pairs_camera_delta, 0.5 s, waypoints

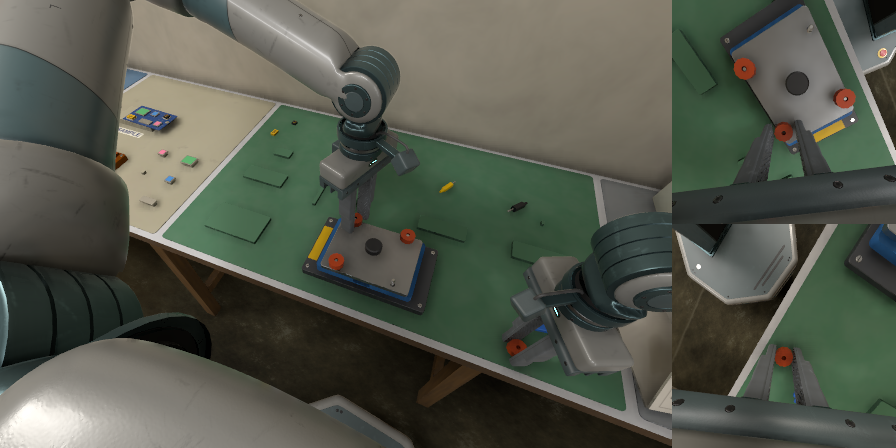R 279 191 483, 0 61 79, -1 -79 61, 24. L 36 -10 586, 0 61 79, -69 57 -44, 33. Base. Camera 513, 0 -61 -79

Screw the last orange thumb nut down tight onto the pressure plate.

R: position x=+0 y=+0 z=+0 rotation rx=+0.1 ry=+0.0 rz=+0.0 grip=-6 | L: position x=+1 y=+0 z=+0 rotation rx=+0.0 ry=-3.5 rz=-4.6 grip=-19 | base forward=+0 left=+0 turn_left=+0.0
